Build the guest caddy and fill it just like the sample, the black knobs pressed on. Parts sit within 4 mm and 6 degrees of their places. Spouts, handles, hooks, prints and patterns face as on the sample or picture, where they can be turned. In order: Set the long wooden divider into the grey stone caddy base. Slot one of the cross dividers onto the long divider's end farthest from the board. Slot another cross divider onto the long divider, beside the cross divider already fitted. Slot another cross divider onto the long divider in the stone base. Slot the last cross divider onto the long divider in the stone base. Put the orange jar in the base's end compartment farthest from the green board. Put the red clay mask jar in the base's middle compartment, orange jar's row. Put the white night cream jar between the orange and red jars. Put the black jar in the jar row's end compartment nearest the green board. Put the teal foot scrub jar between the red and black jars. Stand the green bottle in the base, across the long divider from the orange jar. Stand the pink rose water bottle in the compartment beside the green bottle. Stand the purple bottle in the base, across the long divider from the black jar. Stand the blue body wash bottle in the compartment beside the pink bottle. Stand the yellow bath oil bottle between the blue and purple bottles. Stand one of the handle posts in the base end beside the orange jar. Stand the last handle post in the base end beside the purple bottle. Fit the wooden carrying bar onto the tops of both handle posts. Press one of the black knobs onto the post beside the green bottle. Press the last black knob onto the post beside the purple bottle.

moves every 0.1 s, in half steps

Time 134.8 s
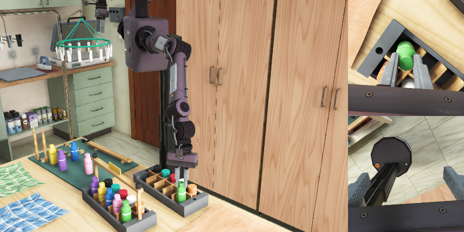C521 R387571798491599490462506592110e449523856 L501685551496599484404500529021e499568625

L501510504
hold
hold
hold
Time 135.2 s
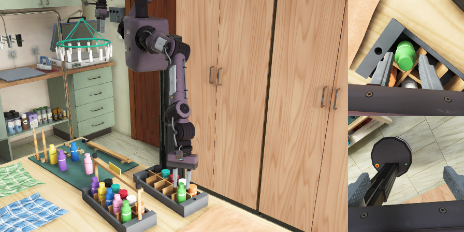C521 R387571799491599490462506592110e449523856 L501685551495599484404500529038e498570625

hold
L500498502
hold
hold
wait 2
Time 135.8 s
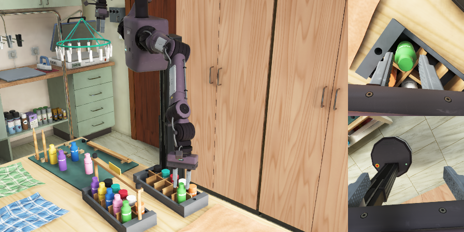C521 R387571799491599490462506592110e449523856 L501686551495599484404500529038e498570625

L500486502
L501472504
L492460510
L479454517
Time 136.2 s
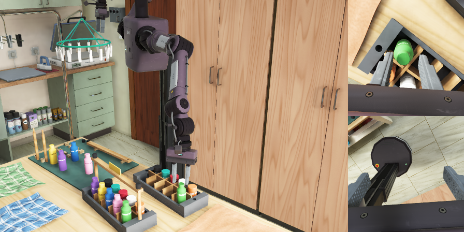C521 R387571798491599490462506592110e449523856 L499679552495599484404500529038e501566626

L454460533e535474519
L431474549500502500500
L418488556
L417494558500502500500
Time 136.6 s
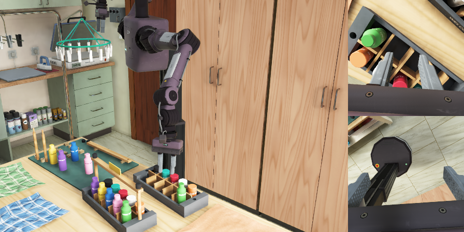C521 R387571799491599490462506592110e449523856 L484675562495598483405501530038e507561630

L413498559500502502500
L415500559
L415500559500502500500
L415500559
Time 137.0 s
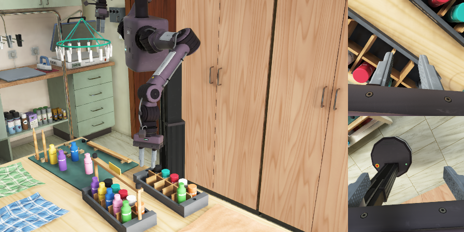C521 R387571798491599490462506592110e449523856 L465675575495598483405500531038e508560631

L415498559500502500500
L413498559
L414500561500502500500
L415500561
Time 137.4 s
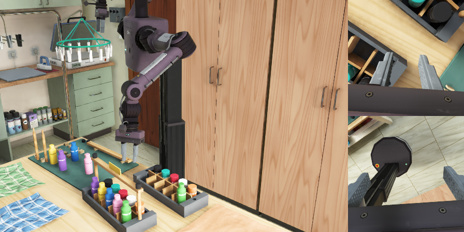C521 R387571798491599490462506592110e448523856 L446675587495598483405501532038e504563628

L417498558500502502500
L415500559
L415500561500502500500
L415498559500504500500
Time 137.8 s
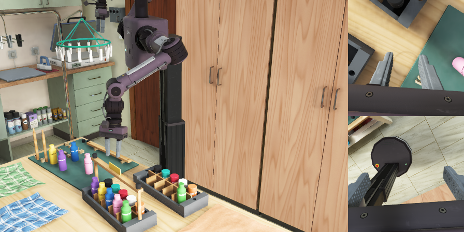C521 R387571798491599490462506592110e449523856 L427675600494598483406500534038e495568624

L415498559
L415500559500502500500
L417502558e425530487
L418502556500502500500
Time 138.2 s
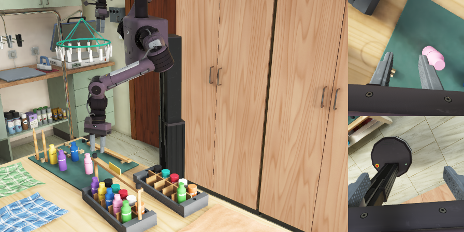C521 R387571798491599490462506592110e449523856 L408676612494598484406500535038e481576621

L429504549
L446510543
L467514526
L485516514500502500500
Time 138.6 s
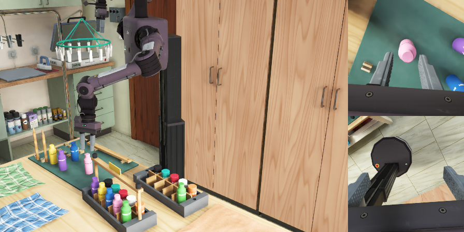C521 R387571799491599490462506592110e449523856 L397679620494598484407500536038e469580620

L497510505
L500502502
hold
hold
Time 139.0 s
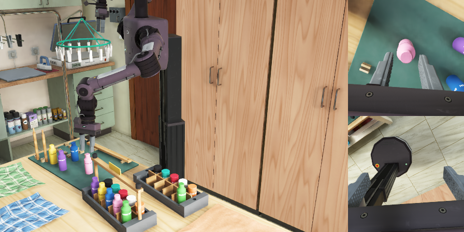C521 R387571799491599490462506592110e449523856 L397680620494599484407500537038e468581621

L500514502
L501530504
L501534504500498500500
L500528502
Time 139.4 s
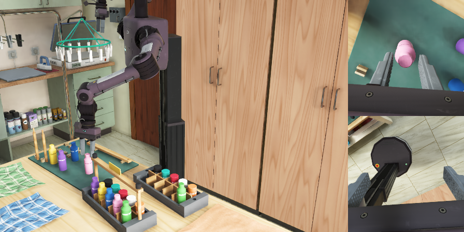C521 R387571799491599490462506592110e449523856 L396686620494599484407500536038e466583621

L502516501
hold
hold
L502496501500500500480
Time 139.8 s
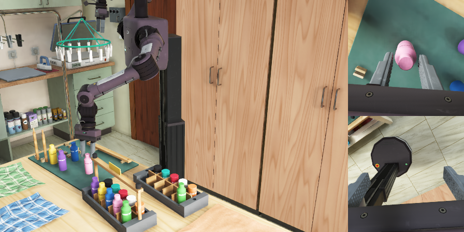C521 R387571799491599490462506592110e449523856 L397687620494599484407500536038e466584621

hold
hold
hold
hold
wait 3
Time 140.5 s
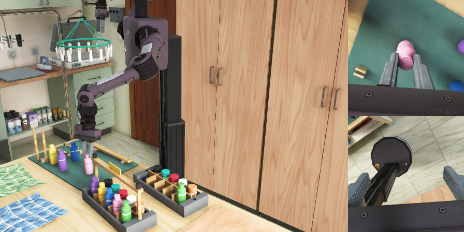C521 R387571799491599490462506592110e449523856 L397687620494599484407500536021e466584621

L500488502
L504474499
L517462492
L535456482
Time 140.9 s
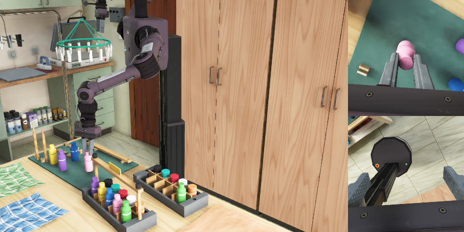C521 R387571799491599490462506592110e449523856 L398682619494599484407500536021e468582621

L556460468
L574468456
L585476452
L587482449
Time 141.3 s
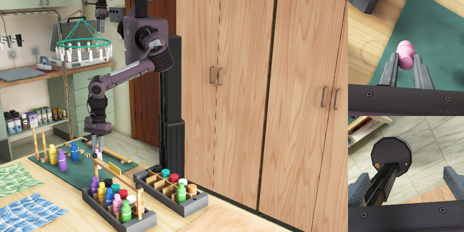C521 R387571799491599490462506592110e449523856 L413675610494599484407500536021e484575621

L587486449
L585486452500498500500
L587486449
L587486449
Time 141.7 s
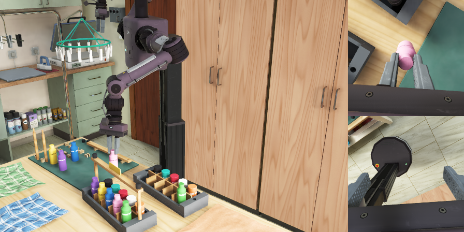C521 R387571798491599490462506592110e449523856 L432673599494599484406500535021e498567625

L587486449
L587484449e545478525
L587484449e541482525
L585486450500498500500e534482523
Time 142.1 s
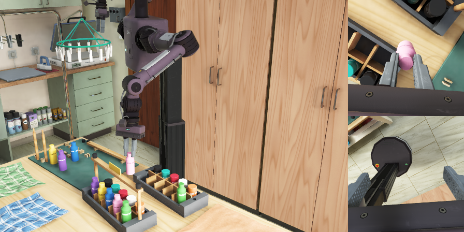C521 R387571798491599490462506592110e449523856 L451670587494599484406500535021e508561631

L587486451
L587486449
L587486451
L587486451498498500500
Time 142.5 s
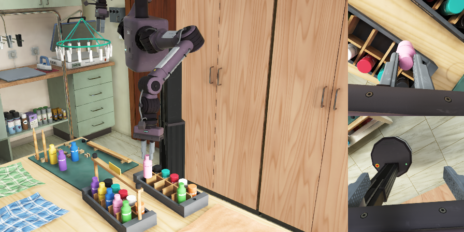C521 R387571798491599490462506592110e449523856 L470667575494599484406500534021e513557634

L587490451
L583494452
L569504459
L552516469
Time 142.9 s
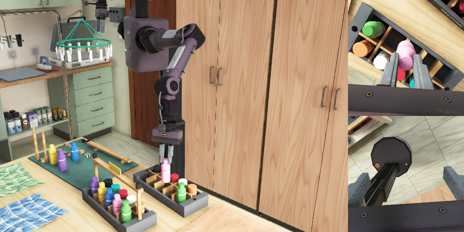C521 R387571798491599490462506592110e449523856 L487667564494599484406500534021e513556635

L531520483
L515520494
L504512501
hold
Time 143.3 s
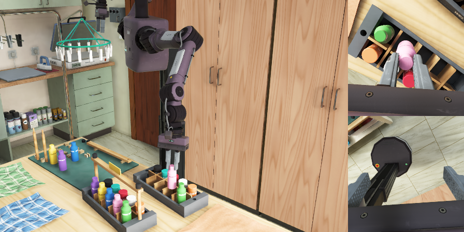C521 R387571798491599490462506592110e449523856 L492671561494599484406500534021e511558633

hold
hold
L502516501
L502536501
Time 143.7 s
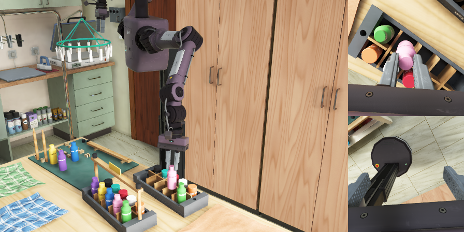C521 R387571799491599490462506592110e449523856 L492673562494598484406500534021e510559632

L500548502
L500552502
L500542502
L501526504500500498517
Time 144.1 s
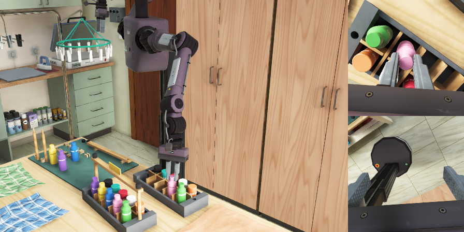C521 R387571798491599490462506592110e449523856 L492684561494599484406500534021e505563629

hold
L501500504
hold
hold
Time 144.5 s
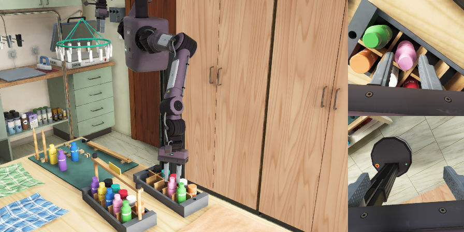C521 R387571799491599490462506592110e449523856 L492685562495599484406501534038e504564628

hold
hold
hold
L500484502
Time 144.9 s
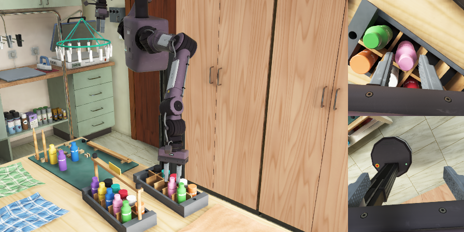C521 R387571798491599490462506592110e449523856 L492685562495599484406501534038e504564628

L499470504e521492512
L488460511
L472454519500502502500
L446464531500508500500
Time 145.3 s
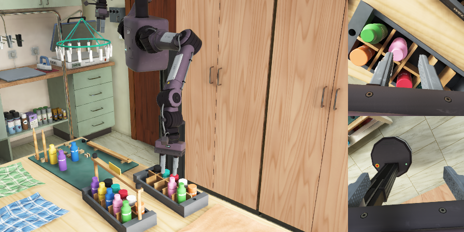C521 R387571798491599490462506592110e448523856 L487677564494598484406500535038e509561631

L422478543500510500500
L407490550500512500500
L405494551500512500500
L405498553500512500500
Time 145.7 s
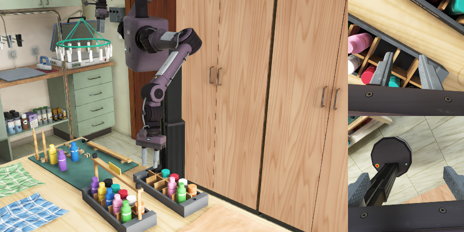C521 R387571799491599490462506592110e448523856 L467675574493598484410501543038e510560632

L405500553500512500500
L403500553500512500500
L405498553500512502500
L405498553500512502500
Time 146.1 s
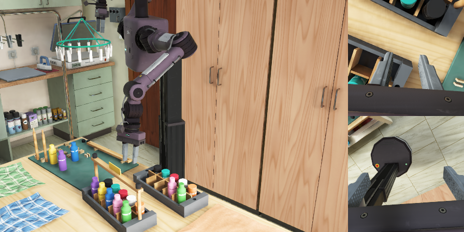C521 R387571798491599490462506592110e448523856 L446675586491598485414500551038e505563629

L405500553500512500500
L405500553500512500500
L405498553500512500500
L405498553500512500500
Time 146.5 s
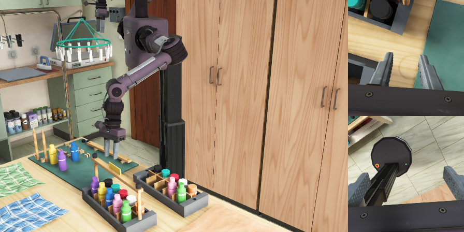C521 R387571798491599490462506592110e448523856 L425675597490598486419500559038e495568624

L405498553500512500500
L405498553500512500500
L405498551500512500500
L405498553500512502500e422526491
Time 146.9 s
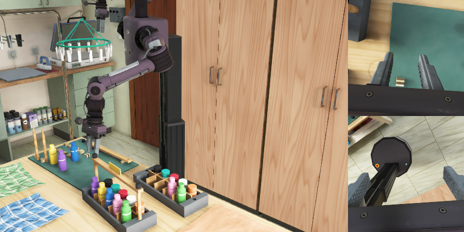C521 R387571798491599490462506592110e449523856 L403675608489599487425500566038e481576621

L405498553500512502500e415518495
L407498552500512500500e412518500
L407500552500512500500e409522507
L407500552500512500500e413526514
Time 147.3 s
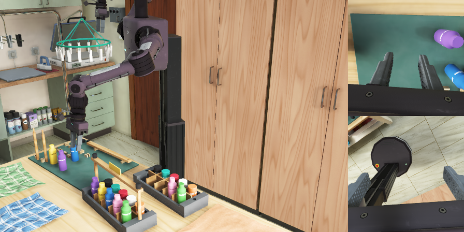C521 R387571799491599490462506592110e449523856 L382676619488599488432500573038e462580621

L409500550500512500500e414524520
L422506545500510500500e421518522
L437508537499508502500e435514521
L460514524e457510516
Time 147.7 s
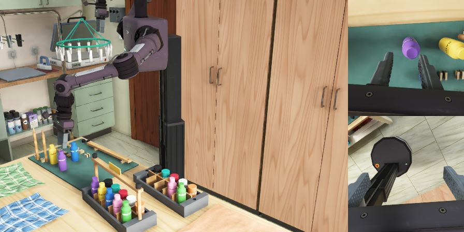C521 R387571799491599490462506592110e449523856 L366677628487599489437500578038e445584625

L482518512500502500500
L495510505
hold
hold
